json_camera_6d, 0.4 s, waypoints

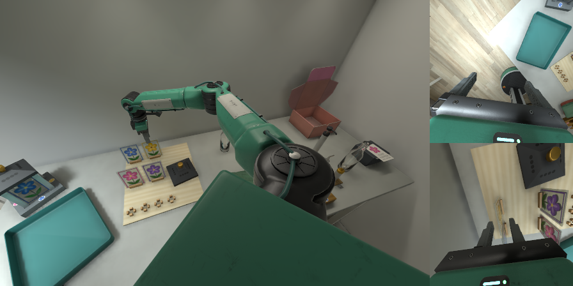R -347 -25 819, 0 72 70, 34 65 -67, 36. L -658 259 99, 0 71 70, 55 -59 60, 110. Base. Head -57 44. Camera 718, 0 -71 -70
{"right": {"position": [-0.347, -0.025, 0.819], "rotation": [0.940, -0.238, 0.245, 0.341, 0.655, -0.674], "gripper": 0.036}, "left": {"position": [-0.658, 0.259, 0.099], "rotation": [-0.838, -0.383, 0.388, 0.546, -0.588, 0.597], "gripper": 0.110}, "base": [0.000, 0.000, 0.000], "head": [-0.993, 0.775]}

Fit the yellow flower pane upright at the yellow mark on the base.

{"right": {"position": [-0.350, 0.008, 0.855], "rotation": [0.937, -0.244, 0.250, 0.349, 0.652, -0.673], "gripper": 0.036}, "left": {"position": [-0.658, 0.259, 0.099], "rotation": [-0.838, -0.383, 0.388, 0.546, -0.587, 0.598], "gripper": 0.110}, "base": [0.000, 0.000, 0.000], "head": [-0.993, 0.775]}
